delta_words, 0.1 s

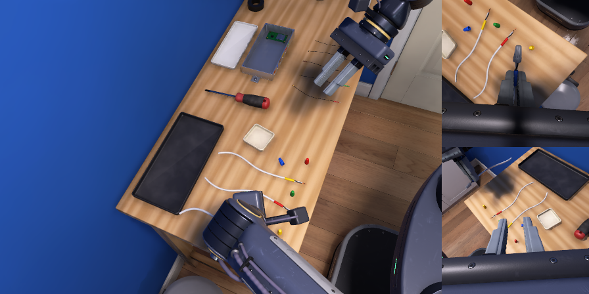R 153 557 452, -65 65 -39, -45 9 89, 22. L 8 680 214, 18 92 34, 7 34 -94, 5. Camera 811, -9 86 50, 99 11 0

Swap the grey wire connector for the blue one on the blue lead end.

R left 28 up 14 near 44 tipaway 9 ccw 3 tipright 2 close 3 L left 4 up 26 away 13 tipaway 10 ccw 9 tipright 12 close 5
